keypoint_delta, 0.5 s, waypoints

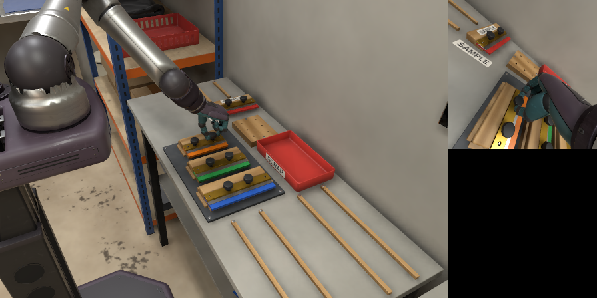R -32 650 918, 0 100 0, 89 0 46, 11, tips 14 28 124, 17 62 125, 7 45 69, -10 42 62, -21 41 56. Base. Camera 1552, 0 61 79, 100 0 0

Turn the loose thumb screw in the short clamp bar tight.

R500500501496500498504500502t489500500i511502500m500500500r500500500l500500500 B500500500
